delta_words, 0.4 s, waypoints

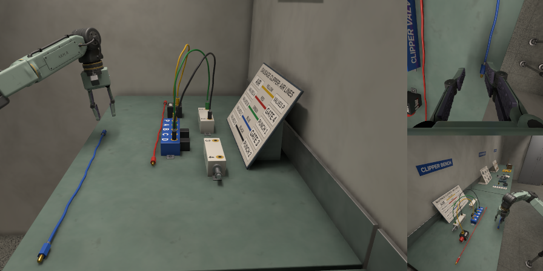R -331 363 1078, 15 99 0, -96 15 -26, 40. Base. Camera 452, 1 38 93, 100 -2 0

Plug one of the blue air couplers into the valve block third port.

R left 16 down 17 near 1 tipaway 6 cw 8 tipleft 10 B500500500
